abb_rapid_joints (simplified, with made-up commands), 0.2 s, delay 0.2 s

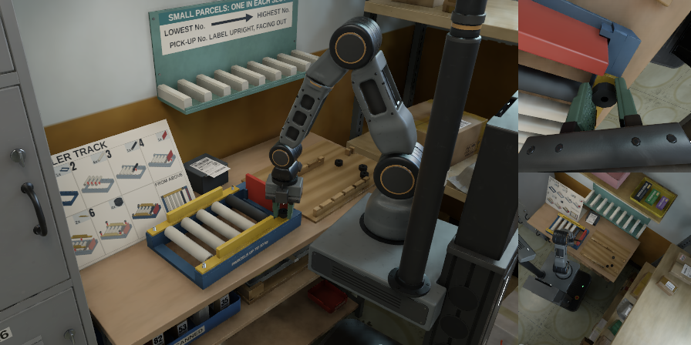R joints -14 20 139 0 20 78, 344 73 79, 0 0 -100, -90 -44 0, 28. Torso joints 484. Base. Camera -284 970 852, 54 -67 -51, -78 -63 1
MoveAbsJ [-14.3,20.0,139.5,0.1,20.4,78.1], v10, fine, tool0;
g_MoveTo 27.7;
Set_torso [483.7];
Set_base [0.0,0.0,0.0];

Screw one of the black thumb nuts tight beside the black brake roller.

MoveAbsJ [-14.4,20.2,139.4,-0.2,20.3,131.1], v10, fine, tool0;
g_MoveTo 21.2;
Set_base [0.1,0.0,0.0];
